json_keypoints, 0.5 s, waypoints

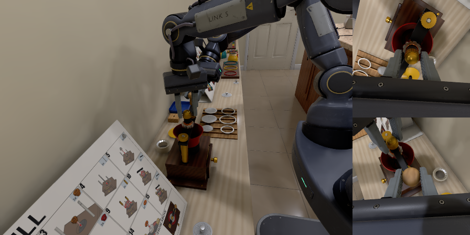R 516 -57 1019, 31 70 -64, 92 -40 0, 29. L 515 38 1010, 0 0 -100, 92 39 0, 33. Base. Camera 394 531 1285, 26 -83 -50, -96 -25 -9
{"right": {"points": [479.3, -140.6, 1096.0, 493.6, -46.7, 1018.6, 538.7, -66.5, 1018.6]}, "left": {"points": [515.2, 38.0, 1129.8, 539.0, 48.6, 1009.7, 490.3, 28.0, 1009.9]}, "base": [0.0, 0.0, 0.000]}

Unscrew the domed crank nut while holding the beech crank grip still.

{"right": {"points": [479.7, -140.3, 1095.8, 499.0, -48.6, 1018.5, 533.6, -63.8, 1018.3]}, "left": {"points": [514.9, 38.8, 1129.7, 541.2, 35.8, 1009.7, 488.5, 41.5, 1009.7]}, "base": [0.2, 0.1, 0.000]}
